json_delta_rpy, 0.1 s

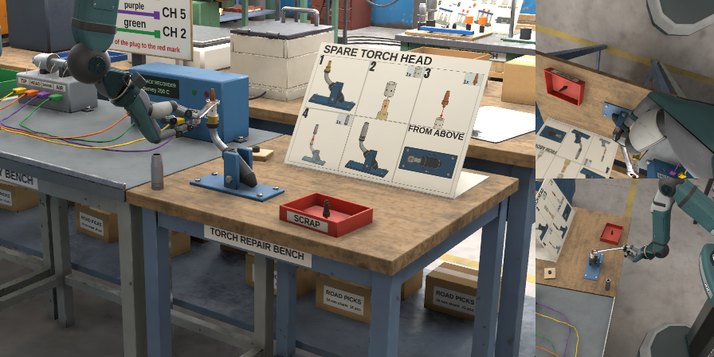R 449 -272 175, 79 -61 -8, 1 14 -99, 0, tips 18 38 123, 18 46 123, 6 45 63. Base. Camera -998 -1064 582, 87 38 -30, 40 -92 1

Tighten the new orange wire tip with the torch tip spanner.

{"arm": {"position": {"x": 2.1, "y": 1.2, "z": -1.1}}}
